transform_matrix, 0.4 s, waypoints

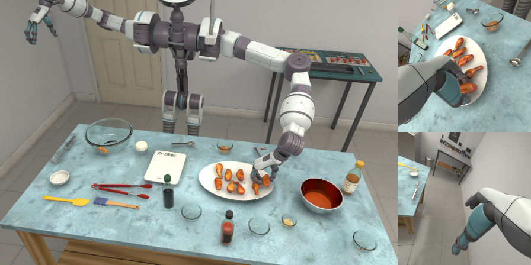R 191 -740 448, 1 0 -100, 94 -34 1, 119, tips 21 -14 152, 30 130 154, 6 130 155. L 584 584 50, -3 21 -98, -9 97 22, 31, tips 22 -31 153, 30 -82 155, 6 -82 155. Base. Camera 1605 469 1060, -78 -16 -61, -22 97 3
right matrix: 0.336 0.942 0.010 0.191 0.942 -0.336 0.002 -0.740 0.005 0.009 -1.000 0.448; gripper: 0.119; thumb: 0.021 -0.014 0.152; index: 0.030 0.130 0.154; middle: 0.006 0.130 0.155
left matrix: -0.995 -0.093 -0.031 0.584 -0.097 0.972 0.214 0.584 0.011 0.216 -0.976 0.050; gripper: 0.031; thumb: 0.022 -0.031 0.153; index: 0.030 -0.082 0.155; middle: 0.006 -0.082 0.155
base: 0.000 0.000 0.000

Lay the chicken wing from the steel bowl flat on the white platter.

right matrix: 0.336 0.942 0.009 0.192 0.942 -0.337 0.001 -0.740 0.004 0.008 -1.000 0.449
left matrix: -0.991 -0.133 -0.017 0.578 -0.134 0.988 0.081 0.595 0.006 0.082 -0.997 0.046; gripper: 0.016; thumb: 0.022 -0.042 0.150; index: 0.030 -0.076 0.153; middle: 0.006 -0.080 0.154
